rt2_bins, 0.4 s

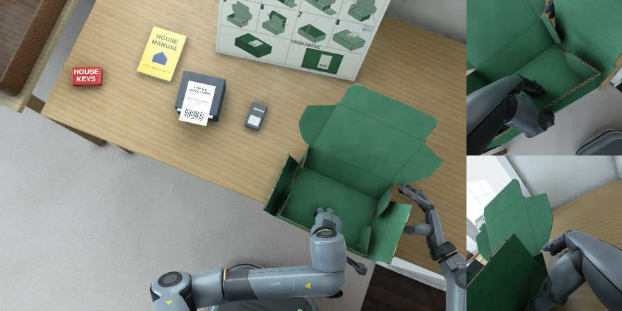R 566 -136 825, 3 93 -36, 100 -5 -6, 96, tips 16 -14 121, 29 103 124, 6 107 124, -18 107 121. L 421 12 801, -36 -6 -93, -93 2 36, 52, tips 24 -42 120, 29 -106 123, 6 -114 122, -18 -107 121. Base. Camera 378 253 1888, 15 6 -99, 37 -93 0

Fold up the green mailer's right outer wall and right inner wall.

0 137 145 138 149 163 166 0 129 129 129 128 128 128 128 128 128 128 128 128 128 128 128 128 128 128 129 128 128 128 128 128 128 128 128 128 128 128 128 128 128 128
